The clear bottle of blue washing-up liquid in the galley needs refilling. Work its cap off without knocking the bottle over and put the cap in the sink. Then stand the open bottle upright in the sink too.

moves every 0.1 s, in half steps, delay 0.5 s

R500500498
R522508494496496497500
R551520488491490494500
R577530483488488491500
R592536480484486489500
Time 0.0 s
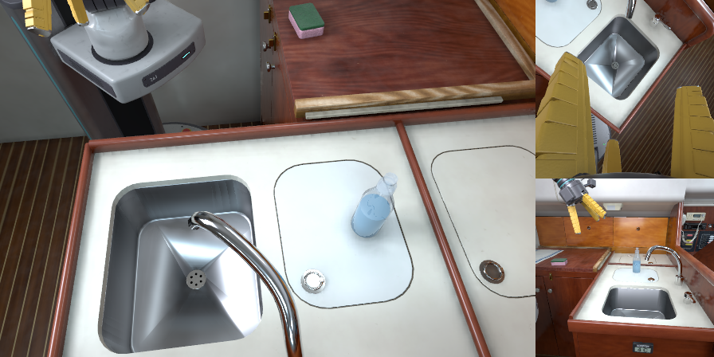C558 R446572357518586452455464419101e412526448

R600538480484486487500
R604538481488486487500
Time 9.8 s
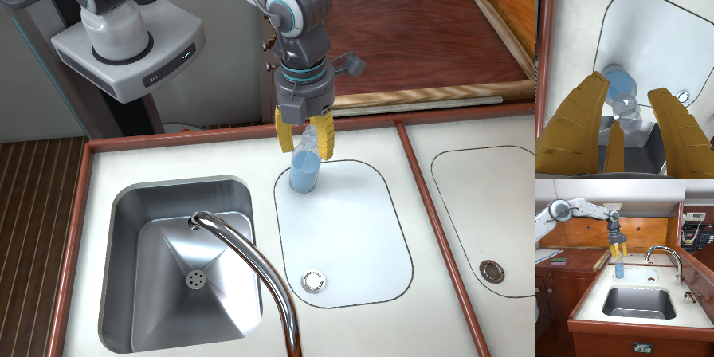C558 R521626351512599489566484427053e465564401

R498498500500500500460
R498500500500500500460
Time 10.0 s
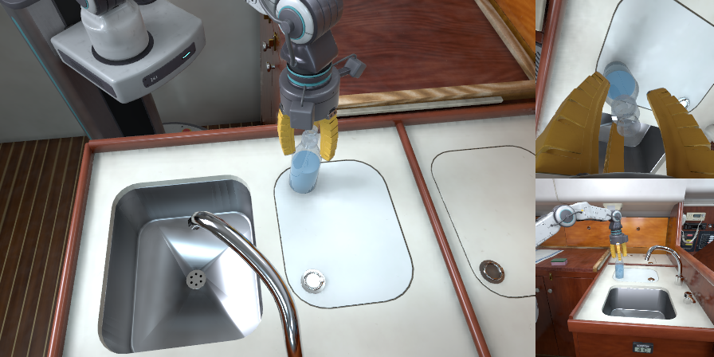C558 R521627351508599492574489433053e467569399

hold
R500498500500500500460
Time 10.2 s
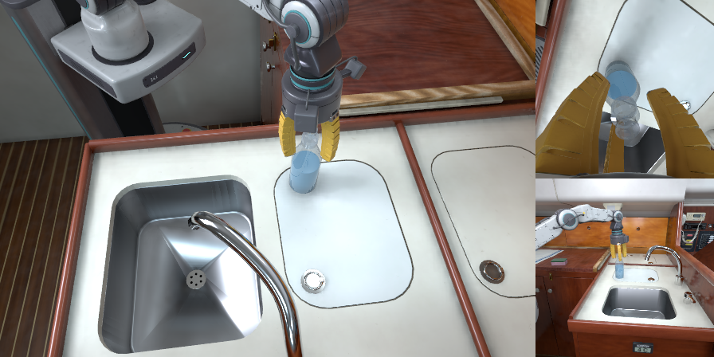C558 R521627351508599493574490434053e467569399

R500498500500500500460
R498500500
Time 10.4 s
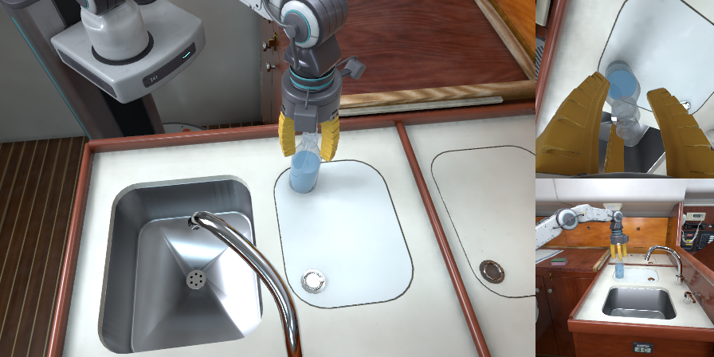C558 R521627351508599493574490434053e467569399

hold
hold
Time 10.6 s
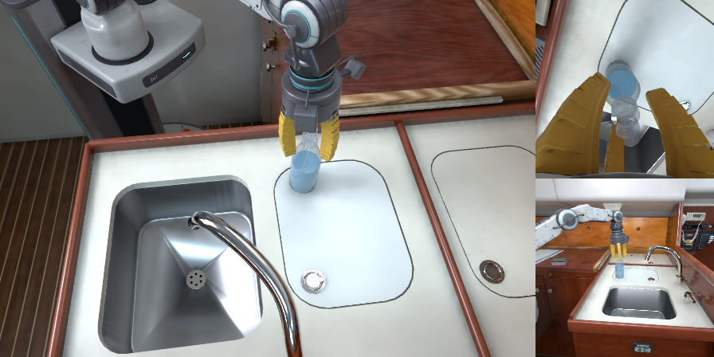C558 R521627351508599493574490434048e467569399

hold
hold
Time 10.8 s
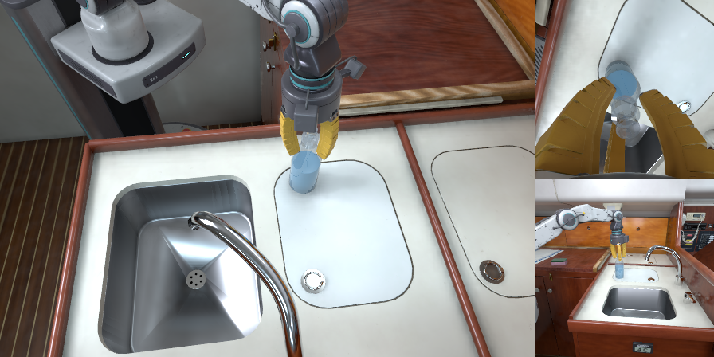C558 R521627351508599493574490434032e467569399

hold
hold
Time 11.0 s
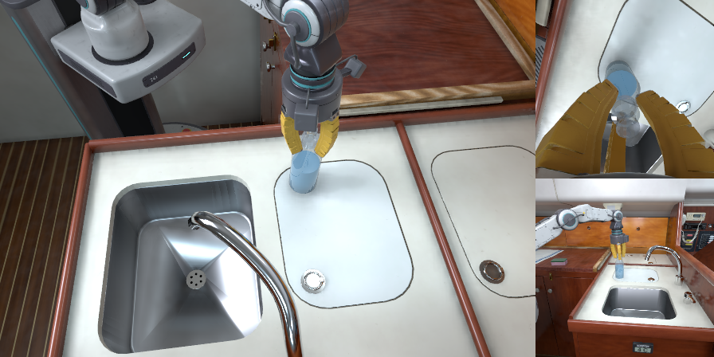C558 R521627351508599493574490434025e467569399

hold
R498512498
